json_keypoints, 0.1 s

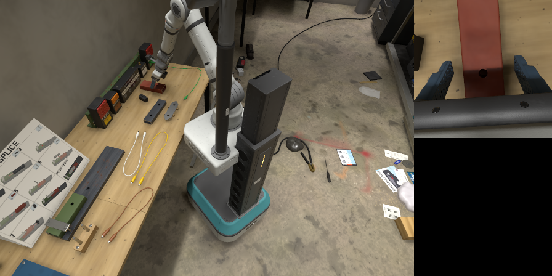R 598 117 55, 36 25 -90, 57 -82 0, 79. Base. Camera -565 578 985, 51 -37 -77, -60 -80 -2
{"arm": {"points": [554.0, 86.6, 162.9, 569.5, 157.6, 55.2, 626.1, 75.8, 55.3]}, "base": [0.0, 0.0, 0.000]}

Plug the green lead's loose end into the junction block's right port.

{"arm": {"points": [563.4, 93.5, 141.9, 578.9, 164.6, 34.3, 635.6, 82.8, 34.4]}, "base": [-0.1, 0.0, 0.000]}
